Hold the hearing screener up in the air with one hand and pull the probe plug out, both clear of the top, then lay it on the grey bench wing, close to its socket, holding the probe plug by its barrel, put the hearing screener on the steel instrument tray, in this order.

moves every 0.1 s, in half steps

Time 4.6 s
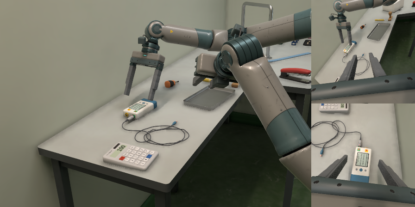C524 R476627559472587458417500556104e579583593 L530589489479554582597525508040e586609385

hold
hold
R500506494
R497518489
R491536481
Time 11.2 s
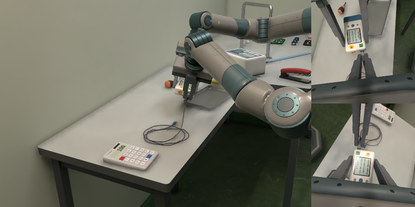C524 R521618550472586456404479520069e612579620 L523619536492583555595523480010e574589432

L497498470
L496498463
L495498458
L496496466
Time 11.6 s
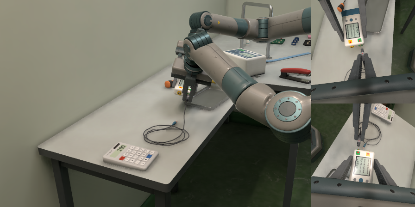C524 R520618551472586457404479520069e612578620 L522619531492583555595523479010e574589428

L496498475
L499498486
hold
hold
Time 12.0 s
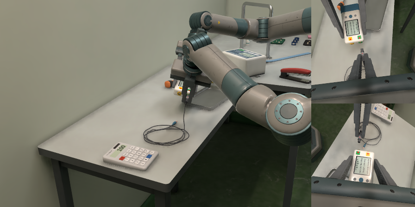C524 R520618551472586457404479520069e612578620 L521619528492583555595523479010e573590426

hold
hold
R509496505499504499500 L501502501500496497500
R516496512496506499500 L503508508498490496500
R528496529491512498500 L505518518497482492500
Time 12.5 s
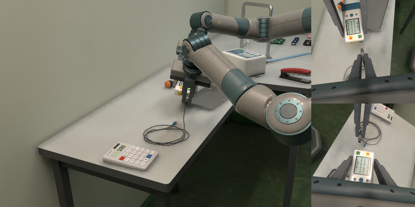C524 R521618552472586457405480522069e614578621 L521620529492584554596521481010e574590426

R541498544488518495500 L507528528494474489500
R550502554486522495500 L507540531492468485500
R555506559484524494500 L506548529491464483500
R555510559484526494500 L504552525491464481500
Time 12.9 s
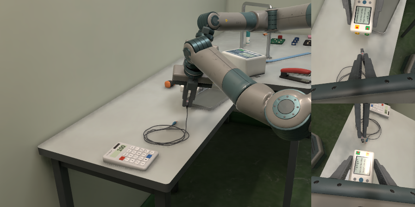C524 R528619560469583453407484534069e627568628 L522626534491586550599512497010e575590433

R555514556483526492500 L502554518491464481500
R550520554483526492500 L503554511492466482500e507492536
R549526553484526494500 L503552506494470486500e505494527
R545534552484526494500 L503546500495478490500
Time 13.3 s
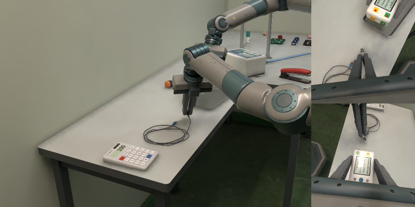C524 R537623569465579450413493549069e637544633 L522635537491590543599502516010e577590439

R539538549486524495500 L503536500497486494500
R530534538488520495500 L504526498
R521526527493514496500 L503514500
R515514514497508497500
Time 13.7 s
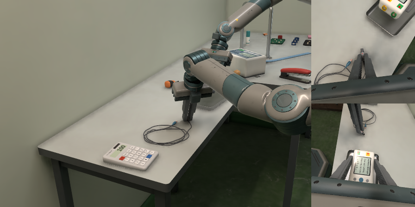C524 R542629576461576448420499560069e639534632 L522641537491591541597500522010e578591440

hold
L503498497
hold
hold
L503498497500500500516
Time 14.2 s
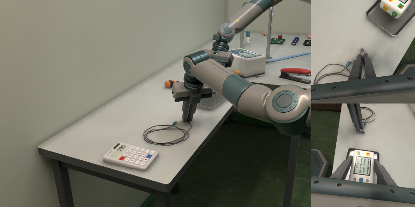C524 R543630577461576449421500561069e639533632 L522641537491591541597500522010e578591440

hold
hold
L501498499
hold
